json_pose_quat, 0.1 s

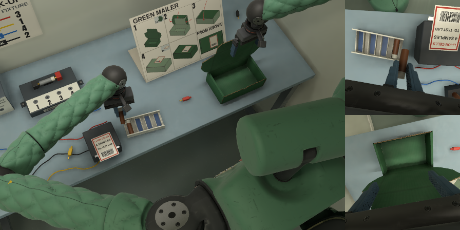R 601 -396 1084, 0 0 -100, 0 100 0, 110. L 620 151 981, -16 2 -99, 22 98 -1, 17. Base. Camera -19 366 2319, 36 -26 -90, -49 -87 6
{"right": {"position": [0.601, -0.396, 1.084], "rotation": [0.001, 0.000, -1.000, -0.001], "gripper": 0.110}, "left": {"position": [0.620, 0.151, 0.981], "rotation": [0.079, -0.111, -0.991, -0.003], "gripper": 0.017}, "base": [0.000, 0.000, 0.000]}

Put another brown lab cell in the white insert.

{"left": {"position": [0.600, 0.103, 0.950], "rotation": [0.173, -0.105, -0.979, -0.017], "gripper": 0.011}}
